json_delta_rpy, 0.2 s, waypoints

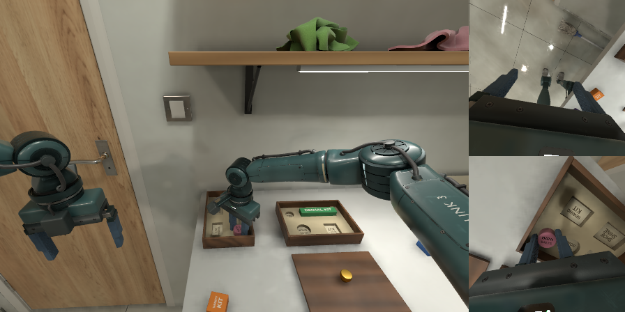R 539 -139 29, 2 1 -100, 82 57 2, 33. L 457 202 162, -1 0 -100, 0 -100 0, 110. Base. Camera 118 -22 510, 86 -21 -46, -24 -97 0

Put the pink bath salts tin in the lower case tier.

{"right": {"position": {"x": -0.1, "y": 0.0, "z": 0.2}, "rotation": {"roll": 0.1, "pitch": 0.1, "yaw": 0.0}, "grip": 0.44}, "left": {"position": {"x": 0.0, "y": -0.2, "z": 0.1}}, "base": {"forward": -0.1, "left": 0.0, "turn_left": 0.0}}
